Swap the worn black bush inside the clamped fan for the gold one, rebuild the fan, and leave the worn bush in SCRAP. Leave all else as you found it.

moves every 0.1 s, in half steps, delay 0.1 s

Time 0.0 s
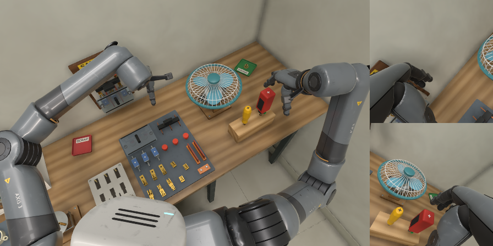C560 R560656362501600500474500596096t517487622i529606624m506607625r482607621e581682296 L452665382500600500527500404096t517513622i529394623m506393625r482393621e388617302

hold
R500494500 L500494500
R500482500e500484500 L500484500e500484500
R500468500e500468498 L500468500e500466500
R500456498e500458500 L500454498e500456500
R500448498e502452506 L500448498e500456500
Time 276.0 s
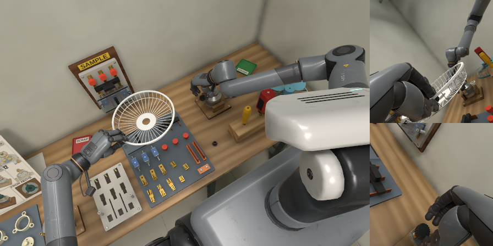C560 R498707406501600501420500559030t511519624i525566625m506566624r487540566e600632370 L430676336543573553454568443000t517458623i524446624m506449624r486457557e428659217

R488498453t509514499 L496500496
R512498467t505511499
R531500484t501502500 L500500500
R527500516t499498500
R513500543 L506498504
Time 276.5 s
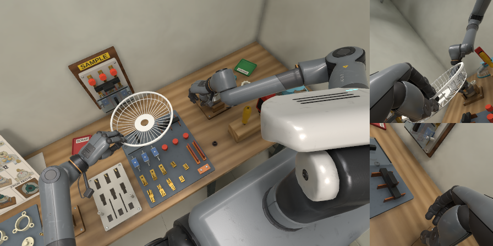C560 R497707397500600501419500558020t519530623i525567625m506566625r487540566e602632369 L429676335543573553454568443000t517458623i524446624m506449624r486457557e428659217

R509502539
L500500504
R500498502500502500500t499500500
hold
L500498498
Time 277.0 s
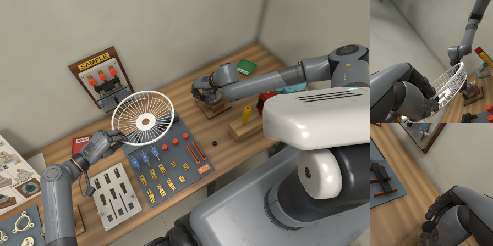C560 R499707403500600500419500559024t517526623i525567625m506567625r487540566e603631370 L430676336543573553454568443000t517458623i524446624m506449624r486457557e428659217

R498500500 L498500498
Rt500501500
R506500494
R513500489t500502500
R522502500t500501500
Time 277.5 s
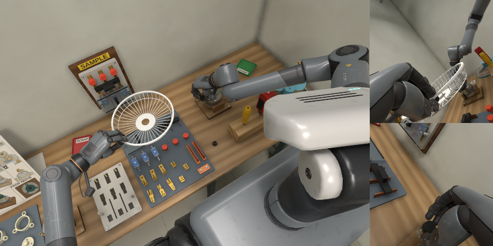C560 R500707403500600500419500559024t517526624i525567625m506567625r487540566e603631369 L429676336543573553454568443000t517458623i524446624m506449624r486457557e428659217

R525502516
R512502525i500497499
R492502531i499494499
R471500518i499494499
R460498501i500498500
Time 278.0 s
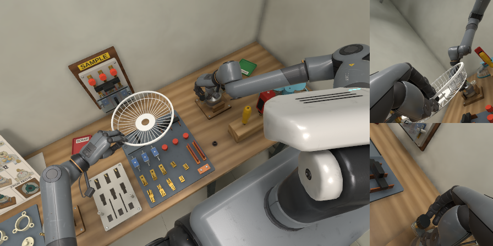C560 R502707406500600500419500559024t517527624i525568625m506567625r487540566e603630369 L429676336543573553454568443000t517458623i524446624m506449624r486457557e428659217

R462500481i500501500e475508508
R465498465
R476500454500498502500t508509499i500501500
R488500451t511514499 L496500496
R512498467t507513498
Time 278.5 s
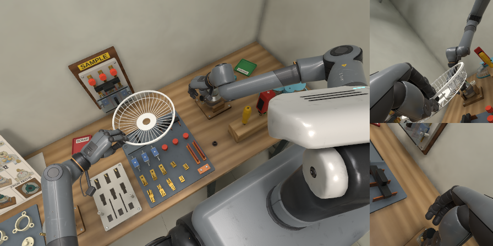C560 R495707402500600500419500559031t514520624i525567624m506567625r487540566e599632371 L430676336543573553454568443000t517458623i524446624m506449624r486457557e428659217

R535500481t501502500
R546500500t498498501 L504498502
R544502519
R537504537 L502500502
R528506546t499499500m500487497 L504498504
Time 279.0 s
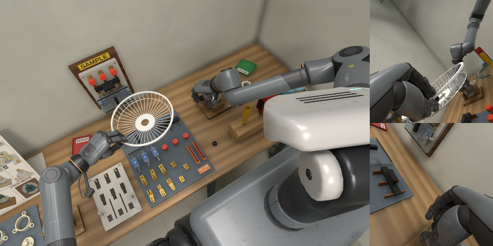C560 R500707398499600501418499557028t518528624i525567624m506577627r487540566e605631368 L429676335543573553454568443000t517458623i524446624m506449624r486457557e428659216

R509504543m500486496
R495504538500504498500i499493499 L506498504
R471502518m500500499
R458500503i500498500m500503501 L496500498
R457502485i500501500e471510510 L494500496
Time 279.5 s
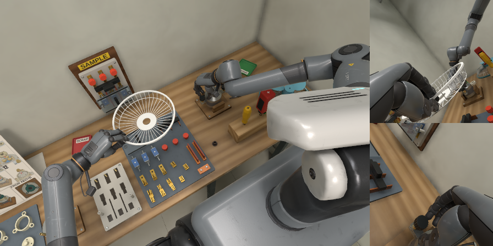C560 R501707407500600500420500559024t518524624i525566624m506564623r487540566e602630370 L431676336543573553454568443000t517458623i524446624m506449624r486457557e428659217

R463498467500498502500t501505499i500501500 L496500496
R476500454t506510499
R488498453t509515499 L496500496
R512498467t506513498
R533500481t501502500
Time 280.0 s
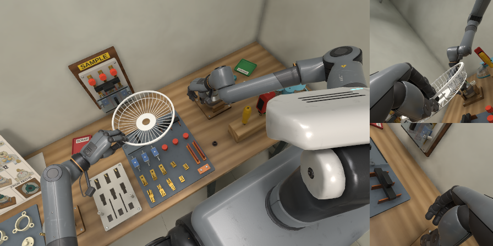C560 R495707399500600500419500559024t516526623i525567624m506566624r487540566e599633370 L429676335543573553454568443000t517458623i524446624m506449624r486457557e428659217

R544502501t499498500 L504498502
R544500519t498496501 L506498504
R537504537 L504498504
R528506548m500488497 L504498504
R509504543m500486497 L506498504
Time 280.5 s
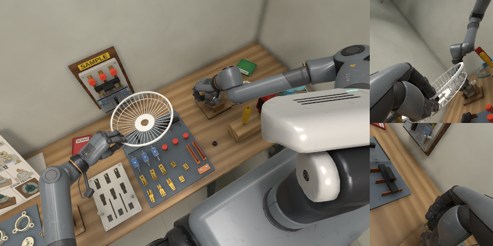C560 R501707400499600500418499558029t517527624i525568625m506577627r487540566e606630368 L429676335543573553454568443000t517458623i524446624m506449624r486457557e428659217

R495504538500504498500i499494499
R473502518i499494499m500499500
R460502503i500499500m500503501 L498500498
R455502483 L494502498
R462498469500498500500t502505499e480508506 L496500496
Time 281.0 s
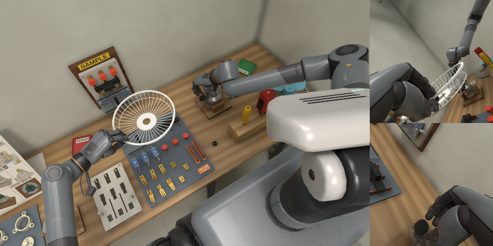C560 R499708407500600500420500560026t515523624i525566624m506565624r487540566e601631370 L430676336543573553454568443000t517458623i524446624m506449624r486457557e428659217

R475500456t507510499e494506500
R488498451t510515499e506508496 L496500496
R512498467t506513498e521498492
R533500481t501502500
R544500501t498498500 L504498504
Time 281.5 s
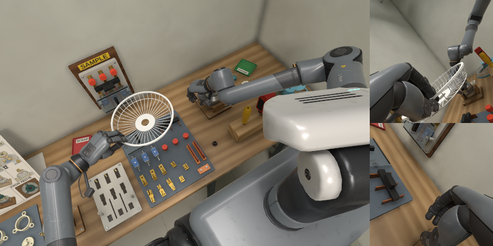C560 R495707398500600500419500559020t519530623i525567625m506566625r487540566e600632370 L429676335543573553454568443000t517458623i524446624m506449624r486457557e428659217

R544500519t498496501 L506498504
R537502537 L504498502
R528506546m500488496 L504498502
R511504543m500486496 L504498504
R495504538i499494499
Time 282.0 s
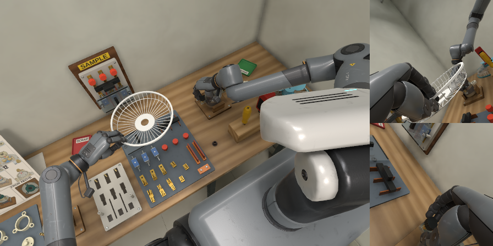C560 R502707402499600500418500557028t517527624i526572625m506571626r487540566e605629369 L429676335543573553454568443000t517458623i524446624m506449624r486457557e428659217

R471502520i499493499m500500501
R460502503i500498500m500503501 L500500498
R455502483 L496502496
R461498467t501505499i500501500 L496500496
R476498454t506510499
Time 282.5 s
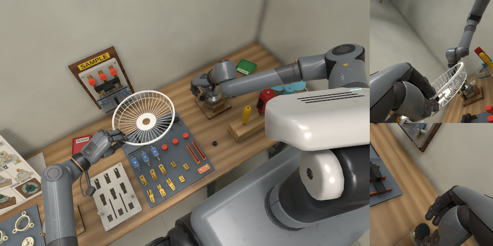C560 R497708406501600500419501559033t510517624i525566625m506566624r487540566e599632371 L430676336543573553454568443000t517458623i524446624m506449624r486457557e428659217

R490498453t509515499 L496500496
R514500469t505512498e521496492
R533500481t501502500e529484492
R542500501t499498500 L504498504
R542500519
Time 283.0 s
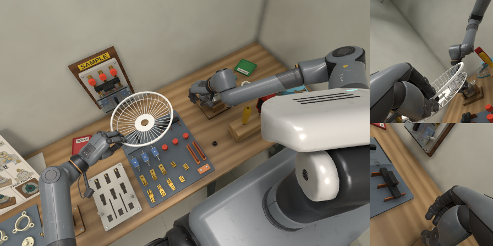C560 R497707397500600500419500559020t518530623i525566625m506567624r487540566e602632370 L429676335543573553454568443000t517458623i524446624m506449624r486457557e428659217

R537502537m500495499 L502498502
R531506544500504498500m500488497 L504498504
R522504530m500486497
R519504519m500489497
Ri499490498m500498499 L506498502
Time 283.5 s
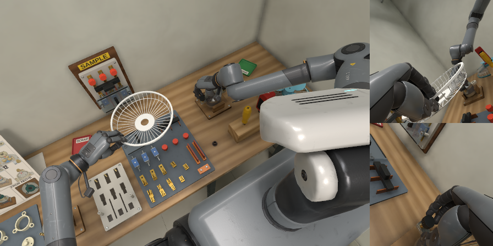C560 R503707403500600500419500558027t517527623i526575626m506566624r487540566e606628369 L429676335543573553454568443000t517458623i524446624m506449624r486457557e428659217

R506502502i499488498m500503500
R502502502i499486497m500504501 L500498496
R491502511i499485497
R481502517i499484497 L500498496
R478500498500498500500i499488498
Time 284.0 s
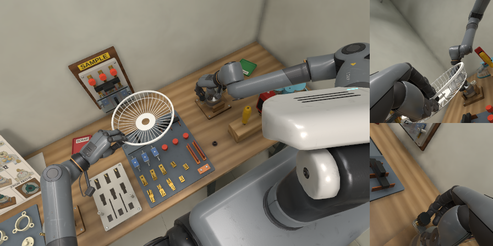C560 R503708405500600500420500559024t517527623i526569625m506566624r487540566e605629369 L430676336543573553454568443000t517458623i524446624m506449624r486457557e428659217

R478500478500494500500
R484500475500470500500i500497499
R495500484500444500500t501501500i500498499
R500498496500436500500i500499499
R502498502500440500500i500501500
